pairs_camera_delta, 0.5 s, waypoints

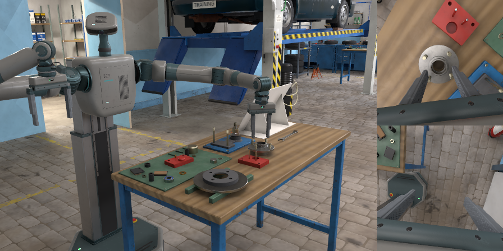R -522 -27 1375, 3 96 27, -67 22 -71, 128. L 360 50 1786, 2 96 27, -100 4 -7, 63. Base. Camera 621, -3 -96 -27

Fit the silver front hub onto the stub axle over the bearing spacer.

R: position x=+0 y=+0 z=+0 | L: position x=+4 y=+35 z=+6 rotation rx=-0.1 ry=+0.8 rz=-0.3 | base forward=+0 left=+0 turn_left=+0.0
